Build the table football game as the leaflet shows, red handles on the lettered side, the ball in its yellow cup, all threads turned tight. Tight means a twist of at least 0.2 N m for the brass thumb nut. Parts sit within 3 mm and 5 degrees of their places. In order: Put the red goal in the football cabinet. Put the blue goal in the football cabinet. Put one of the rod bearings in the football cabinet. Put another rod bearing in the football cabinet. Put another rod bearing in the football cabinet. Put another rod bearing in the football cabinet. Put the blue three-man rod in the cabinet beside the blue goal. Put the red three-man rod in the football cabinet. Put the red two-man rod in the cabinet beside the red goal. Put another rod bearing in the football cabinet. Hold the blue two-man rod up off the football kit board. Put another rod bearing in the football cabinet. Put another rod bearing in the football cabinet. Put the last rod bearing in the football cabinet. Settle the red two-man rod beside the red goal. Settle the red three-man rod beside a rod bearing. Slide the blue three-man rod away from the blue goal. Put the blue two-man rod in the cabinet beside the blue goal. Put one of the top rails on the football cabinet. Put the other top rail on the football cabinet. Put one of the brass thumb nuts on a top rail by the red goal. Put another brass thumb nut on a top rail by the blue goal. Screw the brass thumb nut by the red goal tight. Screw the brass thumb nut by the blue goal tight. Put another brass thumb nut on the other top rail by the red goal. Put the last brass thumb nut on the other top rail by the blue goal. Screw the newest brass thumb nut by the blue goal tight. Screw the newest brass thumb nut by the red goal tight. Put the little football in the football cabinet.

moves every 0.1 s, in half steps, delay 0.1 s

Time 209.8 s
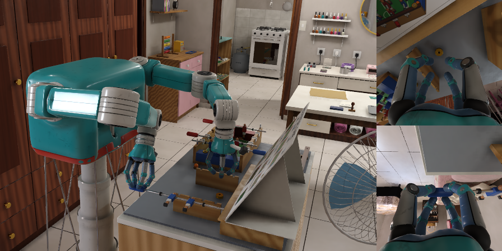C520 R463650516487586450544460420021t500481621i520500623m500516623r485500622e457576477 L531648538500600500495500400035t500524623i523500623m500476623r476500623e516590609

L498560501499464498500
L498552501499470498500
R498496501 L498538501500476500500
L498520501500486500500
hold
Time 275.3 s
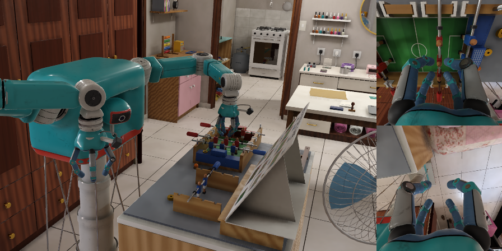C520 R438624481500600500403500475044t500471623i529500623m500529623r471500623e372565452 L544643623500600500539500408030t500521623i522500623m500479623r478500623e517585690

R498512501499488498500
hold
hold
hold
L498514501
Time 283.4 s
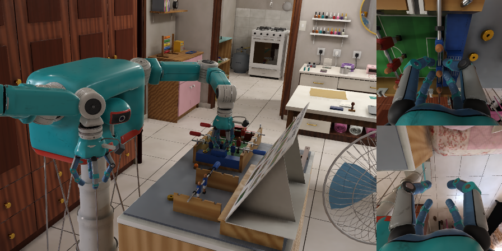C520 R438628482500600500407500464044t500471623i529500623m500529623r471500623e372566452 L538651608500600500540500408022t500517623i518500623m500482624r483500623e522591679

Lt500495500i495500500m500506500r505500500
Lt500499500i494500500m500506500r505500500
Lt500498499i497500498m500504498r503500498
Lt500495497i492500495m500509495r508500496
Lt500491495i487500492m500513492r512500493
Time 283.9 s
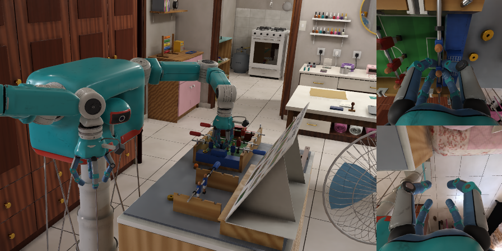C520 R438628482500600500407500464044t500471623i529500623m500529623r471500623e372566452 L538651608500600500540500408017t500516624i516500624m500485624r485500624e522591679

Lt500490495i486500493m500515492r514500493
L498496501r513500493
L498478501t500492496i489500495m500511494r511500495
L500458500t500494497i491500496m500509495r508500496
L500448500
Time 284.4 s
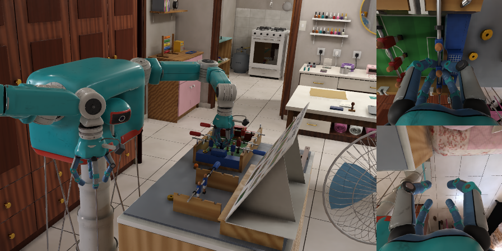C520 R438628482500600500407500464044t500471623i529500623m500529623r471500623e372566452 L538648608500600500540500408015t500515623i515500623m500486623r486500623e522591679

L500444503
L502444506t500493497m500510496r509500496
L505446514500502500500t500492497i488500495m500511495r510500495
L511448532t500491496i487500494m500513494r512500494
L519452551500502500500i486501493
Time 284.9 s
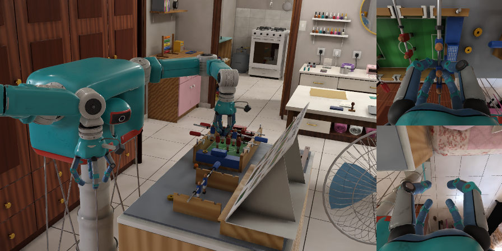C520 R438628481500600500407500464044t500471623i529500623m500529623r471500623e372566452 L539635611500600500539500408016t500515623i515500623m500486623r486500623e522584680

L528464574500504500500
L535476589500506500500i487501493r512501494e465476559
L537492595503506500500i487501493r512501494
L537508595502506499500
L532528586
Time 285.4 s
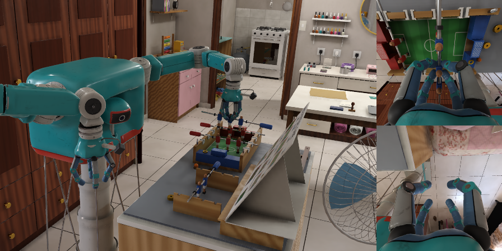C520 R438628482500600500407500464044t500471623i529500623m500529623r471500623e372566452 L548629632500600501535501406015t500515623i515500623m500486623r486500623e514578694

L527540572
L516554548502498499500
L508560524502496499500
L502556509500494500500
L498546501500494500500
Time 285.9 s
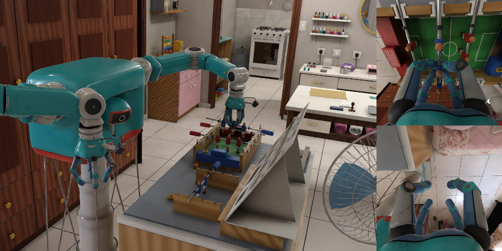C520 R438628482500600500407500464044t500471623i529500623m500529623r471500623e372566452 L553642646500600501536501407015t500515623i515500623m500486623r486500623e508581702

L497526500500496500500
Lt500490495i487501493r512501494
Li487501493r512501494
Li487501493r512501494
L500498500499500498500i487501493r512501494
L498506501497500492500i487501493r512501494
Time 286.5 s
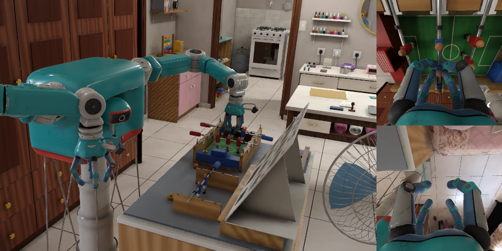C520 R438628482500600500407500464044t500471623i529500623m500529623r471500623e372566452 L553648646500600501538501408015t500515623i515500623m500486623r486500623e509584702

L496514501496500488500i487502493r512502494
L496514501i487502494r512502494
L498512501498500497500i487502494r512502494
L500512500i487502493r512502494
L498512501i487502493r512502494
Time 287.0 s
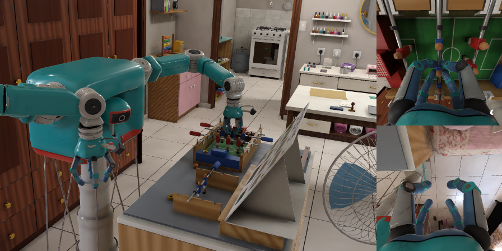C520 R438628482500600500407500464044t500471623i529500623m500529623r471500623e372566452 L553652646506600499538497408015t500514623i515500623m500486623r486500623e507584704

Li487502493r512502494
Li487502493r512502494
Li487502493r512502494
Li487502493r512502494
L498498501t500492496i490502495m500509496r509502496
Lt500497499i497501499m500503499r503501499
Lt500501500i501500500m500499500r499500500
Lt500502500i502500500m500498500r498500500
Lt500503500i503500500m500497500r497500500
Lt500504500i504500500m500496500r496500500
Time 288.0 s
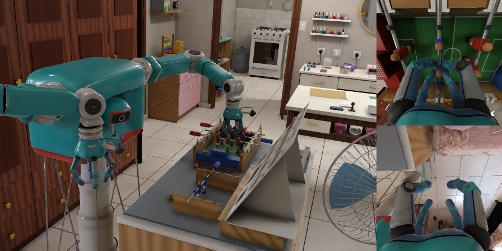C520 R438628482500600500407500464044t500471623i529500623m500529623r471500623e372566452 L553653646506600498538496408019t500517623i517500624m500484623r484500623e507585704

Lt500507500i507500500m500493500r493500500
Li505500500
Lt500503500
hold
L499494498
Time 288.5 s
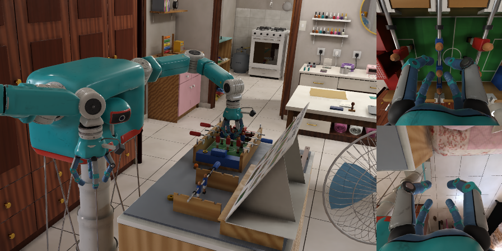C520 R438628482500600500407500464044t500471623i529500623m500529623r471500623e372566452 L553653646506600498538496408033t500523624i523500624m500478623r478500623e507585704

L499478498
L498458497
L496448491500496500500
L492452476500490500500t500498499i498500499m500502499r501500500
L483464448500482500500t500498500i499500500m500501500
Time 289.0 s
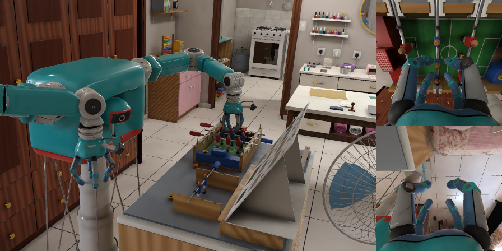C520 R438628482500600500407500464044t500471623i529500623m500529623r471500623e372566452 L552645644506600499540496409033t500523624i523500624m500477623r477500623e507583704

L474476419500474503500t500499500i499500500e534502459
L468488404500468503500e544504442
L467492400498466501500e545514436
L466494398498464501500e545518426
L466496398498464501500
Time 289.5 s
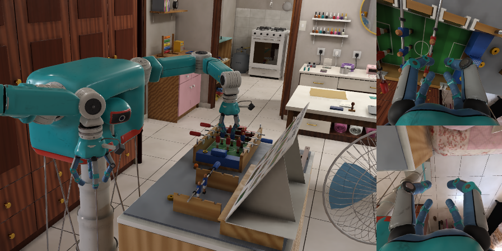C520 R438628481500600500407500464044t500471623i529500623m500529623r471500623e372566452 L545641621504600499563496422031t500522623i522500623m500478623r478500623e516584692

L466496398498464501500
L466496398498464501500
L466498398498464501500
L466498398498466501500
L466498398500466500500
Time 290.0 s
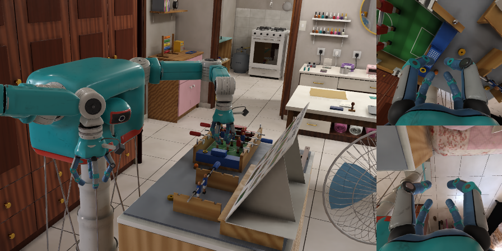C520 R438628482500600500407500464044t500471623i529500623m500529623r471500623e372566452 L535641591503600499587497450031t500522623i522500623m500478623r478500623e527588663

L466498398500464500500
L466498398498464501500
L464498399498464501500
L464500399498466501500
L466500398498466501500
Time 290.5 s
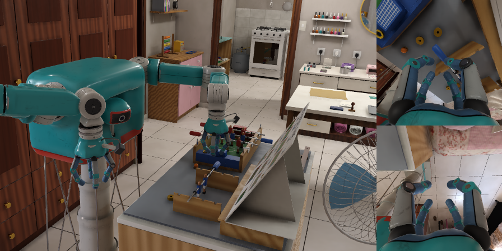C520 R438628482500600500407500464044t500471623i529500623m500529623r471500623e372566452 L526641566502600500597498478031t500522623i522500623m500478623r478500623e527590641

L467500400500466500500
L469500406500464500500
L476508428498458501500
L485518456497452500500
L493522480499452498500
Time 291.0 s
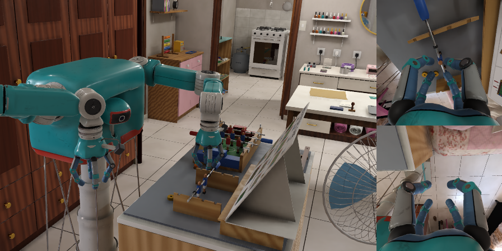C520 R438628481500600500407500464044t500471623i529500623m500529623r471500623e372566452 L518643542500600500599500514031t500522623i522500623m500478623r478500623e519590616

L496522495499456498500
L497512500499472498500
hold
hold
L500514503501502502500
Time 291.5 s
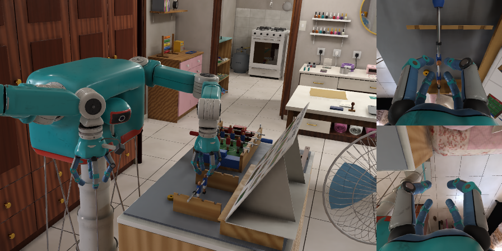C520 R438628482500600500407500464044t500471623i529500623m500529623r471500623e372566452 L518647541501600500592499539031t500522623i522500623m500478623r478500623e518593613

L498532504
L497540502500500503500
L498532501
L498518501
hold
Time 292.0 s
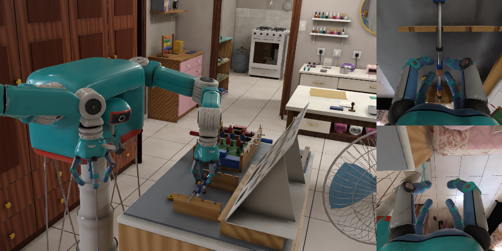C520 R438628482500600500407500464044t500471623i529500623m500529623r471500623e372566452 L518655541499600500592501539031t500522623i522500623m500478623r478500623e518597614

hold
Lt500495500i495500500m500505500r504500500
hold
Lt500494500i494500500m500506500r505500500
Lt500494500i494500500m500506500r505500500
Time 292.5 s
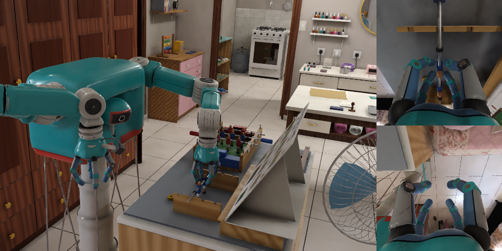C520 R438628482500600500407500464044t500471623i529500623m500529623r471500623e372566452 L518655541499600500592501538023t500518623i518500623m500482624r481500623e517598614

Lt500494500i494500500m500506500r505500500
Lt500500499i494500499m500506499r505500500
Lt500497498i497500498m500504498r502500499
Lt500493497i492500496m500508496r507500497
Lt500489495i487500493m500512493r511500494
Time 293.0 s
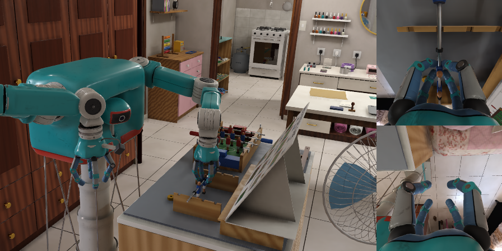C520 R438628482500600500407500464044t500471623i529500623m500529623r471500623e372566452 L518655541499600500592501538018t500516624i515500624m500485624r484500624e517597614

Lt500488495i485500492m500515492r514500493
L498494501r513500493
L498476501t500490495
L500456500
L498446501i489500495
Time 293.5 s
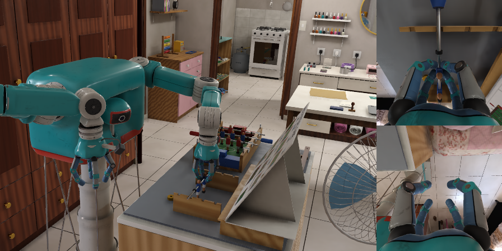C520 R438628482500600500407500464044t500471623i529500623m500529623r471500623e372566452 L518651541499600500592501538013t500512623i512500622m500486623r485500623e518595614

L498444504500502500500t500493497i491500496m500513493
L503444510500506500500t500492496i490500495m500515492r514500493
L508448521500510500500
L517456542500520500500
L523466560500530500500m499514493
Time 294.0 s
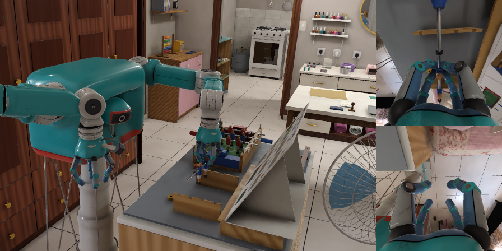C520 R438628481500600500407500464044t500471623i529500623m500529623r471500623e372566452 L519639544500600500594501533013t500512623i512500622m500486623r485500623e519589616

L527478570500536500500
L530486573500538500500
L528490574500538500500
L528492574501538502500m499515492
L528494574501538502500
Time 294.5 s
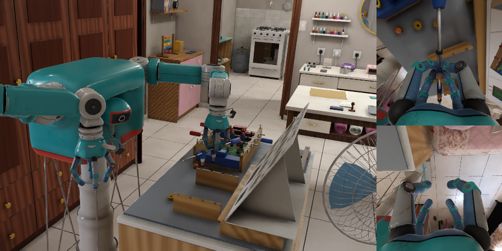C520 R438628482500600500407500464044t500471623i529500623m500529623r471500623e372566452 L527635563500600499600500499013t500512623i512500622m500486623r485500623e526587634

L527494572498538501500i490499495m499515493r514499493
L529496571498538501500i490499495m499514493r514499493
L530498573500538500500i490499495m498515493r514499493
L528500574500536500500i490499495m498515492r514499493
L527500572500536500500i490499495m498515492r514499493
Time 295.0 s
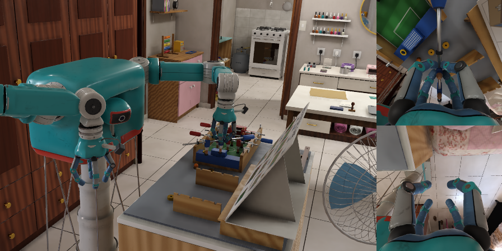C520 R438628482500600500407500464044t500471623i529500623m500529623r471500623e372566452 L535634583499600499593501464013t500512623i512500622m500486623r485500623e527587653

L527502572500538500500i490499495m498515492r514499492
L529504571500538500500i490499495m498515492r514499492
L529504571500538500500i490499495m498515492r514499492
L527506570500538500500t499493496i490499495m498515492r514499493
L523512560497538500500i490499495m498515492r514499493
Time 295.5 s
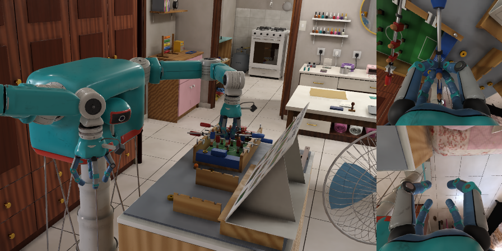C520 R438628482500600500407500464044t500471623i529500623m500529623r471500623e372566452 L544636602499600499576500435013t500512623i512500622m500486623r485500622e525587671

L518520547497538500500i491499495m498515492r514499493
L512528533500538500500i491499495m498515492r514499493
L507532522502538499500i491499495m498515492r514499493
L504536512500536500500i491498496m498515492r514499493
L499534506499530498500i491498496m498515492r514498493
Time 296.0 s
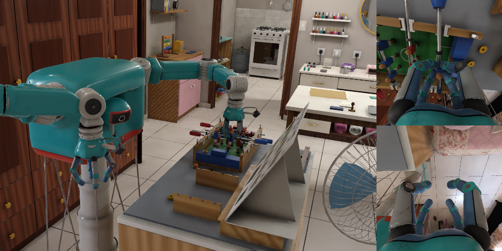C520 R438628482500600500407500464044t500471623i529500623m500529623r471500623e372566452 L548643612499600499548499412013t500512623i512500622m500486623r485500622e522589680

L498522501499518498500i491498496m497515492r514498493
Li491498496m497515492r514498493
Li491498496m497515492r514498493
L497496500500500500500i491498496m497515492r514498493
Lt499493497i491498496m497515492r514498493
Lt499493497i491498496m497515492r514498493
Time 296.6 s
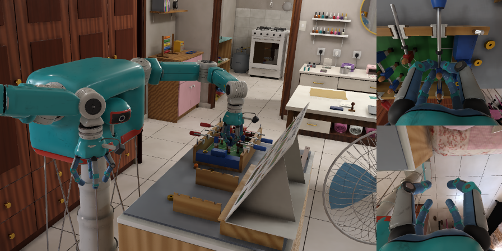C520 R438628482500600500407500464044t500471623i529500623m500529623r471500623e372566452 L548648612499600498538499407013t500512623i512500623m500486623r485500622e522592681

L500500500499500498500t499493497i491498496m497515492r514498493
L502508499498500494500t499493496i491498495m497515491r514498492
L502514499497500492500t499493496i491498495m497515491r514498492
L500514500i491498496m497515492r514498493
L500512500t499493497i492498496m497515492r514498493
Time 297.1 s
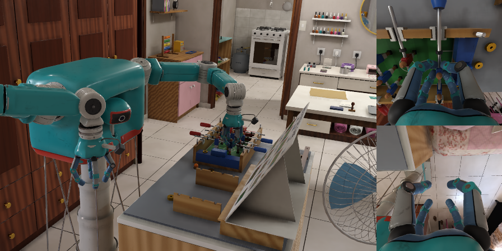C520 R438628482500600500407500464044t500471623i529500623m500529623r471500623e372566452 L548650612503600497538496407013t500512623i512500623m500486623r485500622e521593681

L500512500t499493497i492498496m497515492r514498493
L498510501t499493497i492498496m497515492r514498493
Lt499493496i492498496m497515492r514498493
Lt499493496i492498496m497515492r514498492
Lt499493496i492498496m497515492r514498492
Lt499494497i492498496m497515492r514498493
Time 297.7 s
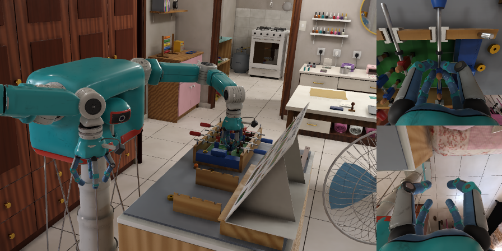C520 R438628482500600500407500464044t500471623i529500623m500529623r471500623e372566452 L548653612503600497538496407013t500512623i512500623m500486623r485500622e521594681

Lt500497499i496499498m498508497r507499497
Lt500500501i499500500m500501500r500500501
L500498500t500501500i501500500m500499500r499500500
Lt500503500i503500500m500497500r498500500
Lt500504499i504500500m500497499r497500499
Lt500509500i509500500m500492500r492500500
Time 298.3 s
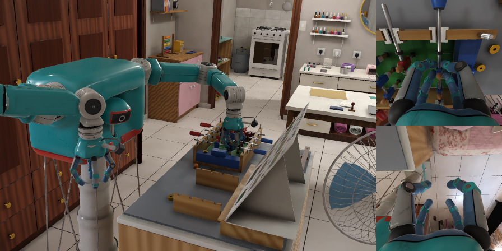C520 R438628482500600500407500464044t500471623i529500623m500529623r471500623e372566452 L548653612503600497538496407017t500514623i513500623m500484624r483500623e521594681

L498498501t500508500i509500500m500492500r490500500
Lm500495500r494500500
Lr499500500
hold
L498488501
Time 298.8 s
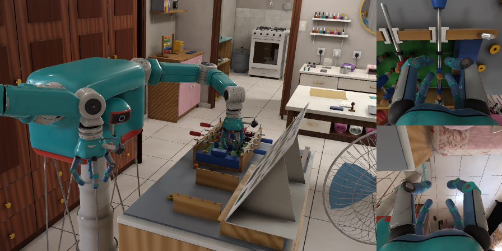C520 R438628482500600500407500464044t500471623i529500623m500529623r471500623e372566452 L548653612503600497538496407033t500523623i523500623m500477623r476500623e521594681

L498472501
L500458500
L500452500
L499442498501500502500
L500430500505502504500
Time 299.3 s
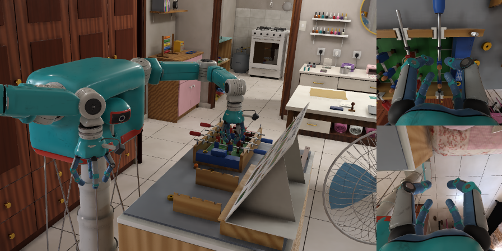C520 R438628482500600500407500464044t500471623i529500623m500529623r471500623e372566452 L548644612503600497538496407033t500523623i523500623m500477623r476500623e521591682

L500432500506502505500
L497450500504500505500
L498472501501498502500
hold
hold
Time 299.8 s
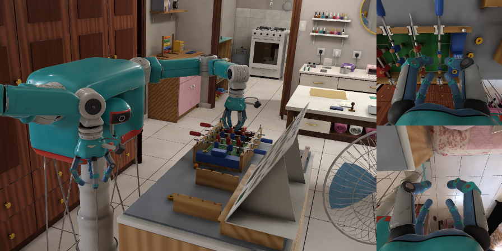C520 R438628482500600500407500464044t500471623i529500623m500529623r471500623e372566452 L548632612500600500538500407033t500523623i523500623m500477623r476500623e522585680

hold
B498500503
B493500511
B486500524
B479500537
R495496504 B473500550
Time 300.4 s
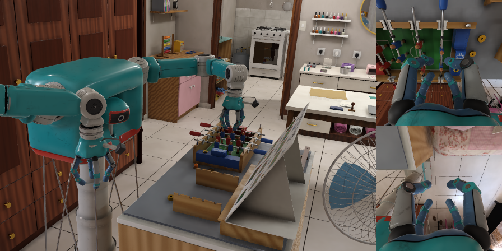C520 R438628484500600500408500461044t500471623i529500623m500529623r471500623e373566451 L544632618500600500541500409033t500523623i523500623m500477623r476500623e512585686

L497496502 B467501563
R503498500 L500498503500498500500 B461501575
B457501587
L497496502 B454502596
B453502602
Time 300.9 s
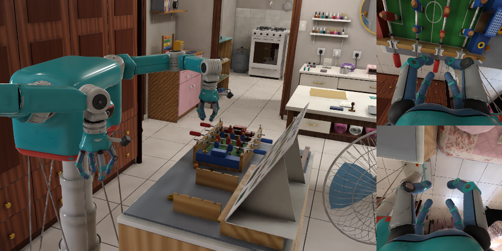C520 R438628493500600500415500447044t500471623i529500623m500529623r471500623e380566451 L520632643500600500556500417033t500523623i523500623m500477623r476500623e481585704

R500498500 L498498501 B453503605
B454504605
R500498500 B457505602
B461507596
B465507590
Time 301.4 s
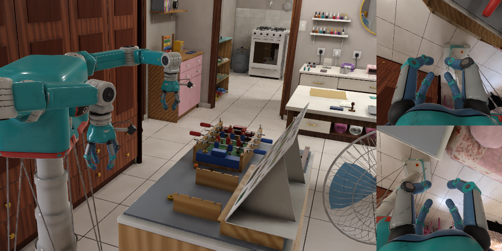C520 R438628509500600500432500426044t500471623i529500623m500529623r471500623e394566453 L478632675500600500576500435033t500523623i523500623m500477623r476500623e425585724

B472508581
R500498497 B478509570
L504500499 B485510559
B492511546
R500498500 L503498500
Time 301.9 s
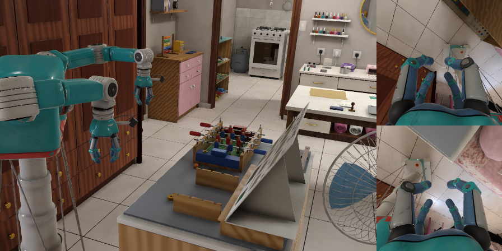C520 R439628520501600500446500416044t500471623i529500623m500529623r471500623e404566457 L448632691500600500586500449033t500523623i523500623m500477623r476500623e387585729

L503498498
R499500496 L504498495500502500500
hold
R493496498 L496494498500500500500
hold
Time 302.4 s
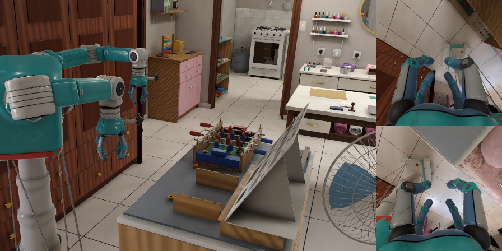C520 R442628524500600500451500413044t500471623i529500623m500529623r471500623e410566459 L444632695500600500588500453033t500523623i523500623m500477623r476500623e380585730

hold
hold
L497498500
hold
L500498500 B502500503
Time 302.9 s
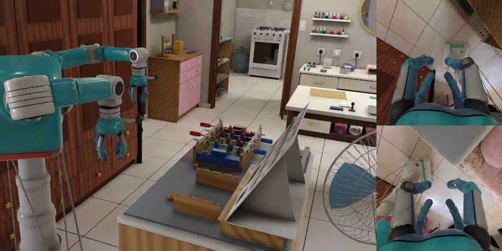C520 R442628524500600500451500413044t500471623i529500623m500529623r471500623e410566459 L443632695500600500588500453033t500523623i523500623m500477623r476500623e380585730

B508500511
B517500524
L500500503 B525501532
B532501536
L500498500 B539501544
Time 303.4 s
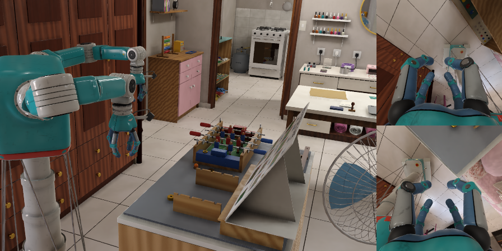C520 R453628534501600500458500409044t500471623i529500623m500529623r471500623e427566466 L440632704500600500592500460033t500523623i523500623m500477623r476500623e375585734

R501498502 B544503552
R502498506 B548504559
B551505562
B553506561
B553508557
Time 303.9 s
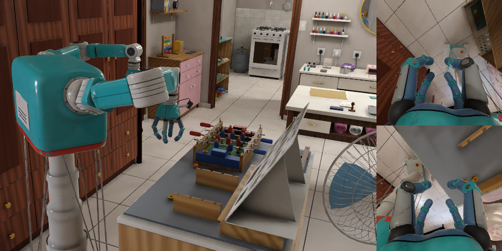C520 R488628569500600500482500402044t500471623i529500623m500529623r471500623e480566497 L433632731500600500599500485033t500523623i523500623m500477623r476500623e362585743

L498498501 B551510553
B548511549
B543512541
B537514532
B530515522
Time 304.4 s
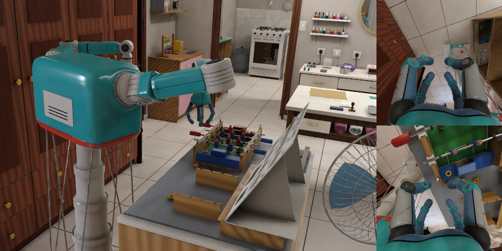C520 R515628615500600500509500400044t500471623i529500623m500529623r471500623e526566544 L420632757500600500599500511033t500523623i523500623m500477623r476500623e348585750

B522517511
R498496494 L500496497 B513518499
R497496492 B504519487
hold
hold
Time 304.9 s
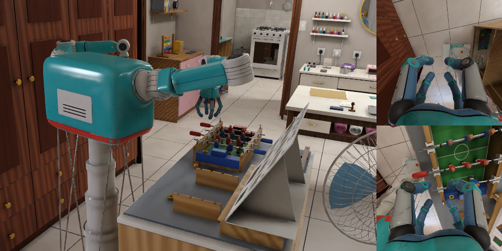C520 R523628634500600500517500401044t500471623i529500623m500529623r471500623e540566563 L416632767500600499598500520033t500523623i523500623m500477623r476500623e345585754

hold
hold
hold
hold
hold
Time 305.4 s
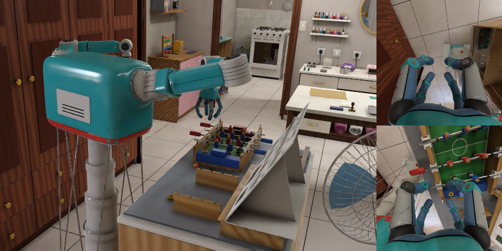C520 R523628631500600500515500401044t500471623i529500623m500529623r471500623e538566561 L418632767500600500598500518033t500523623i523500623m500477623r476500623e347585755

hold
B499500500
B493500500
B482500501
B478499505
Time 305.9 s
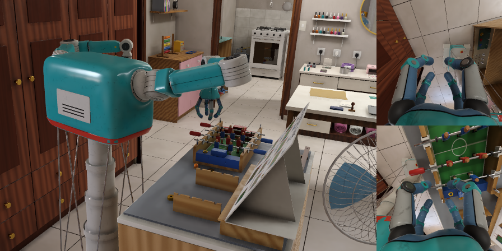C520 R523628631500600500515500401044t500471623i529500623m500529623r471500623e537566560 L420632767500600499599500517033t500523623i523500623m500477623r476500623e348585755

B486498511
hold
hold
hold
hold
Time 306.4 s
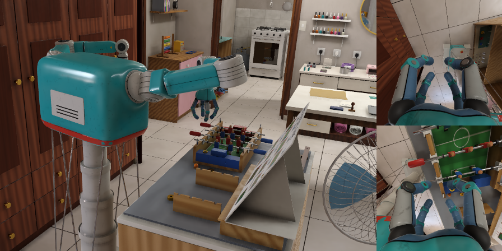C520 R519628628500600500515500401044t500471623i529500623m500529623r471500623e534566556 L415632763500600499598500518033t500523623i523500623m500477623r476500623e343585750

hold
hold
hold
hold
hold
